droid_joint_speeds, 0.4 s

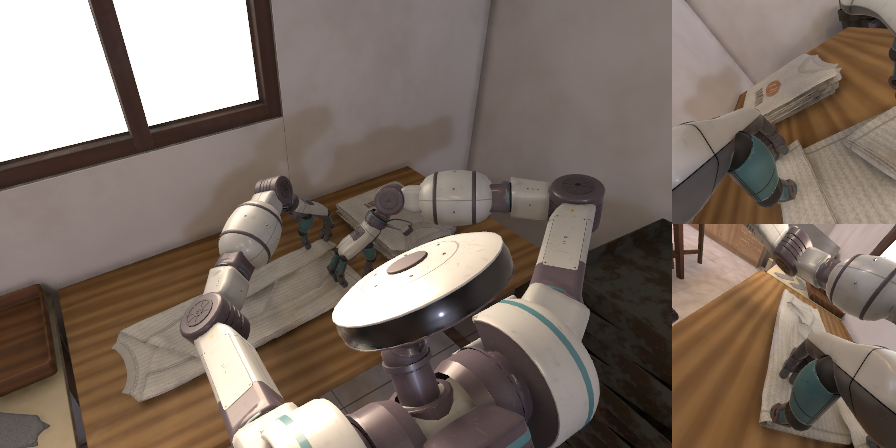R joints 139 64 -108 110 120 -53 -46, 668 -222 52, 0 2 -100, 17 98 2, 45, tips 22 25 153, 30 91 155, 6 91 154. L joints 113 2 -64 55 85 -71 -35, 884 -219 49, -1 -1 -100, -16 99 -1, 45, tips 21 -25 153, 30 -91 155, 6 -91 155. Torso joints 281. Base. Camera -186 318 962, 71 -40 -58, -52 -86 -3

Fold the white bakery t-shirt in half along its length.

[-0.02, 0.00, 0.00, 0.00, -0.01, 0.02, -0.01, 0.62, 0.000, 0.000, 0.000, 0.000, 0.000, 0.000, 0.000, 0.000, 0.000, -0.01, 0.00, 0.00, -0.01, -0.01, 0.01, -0.01, 0.62, 0.000, 0.000, 0.000, 0.000, 0.000, 0.000, 0.000, 0.000, 0.000, 0.000, 0.000, 0.000, 0.000]
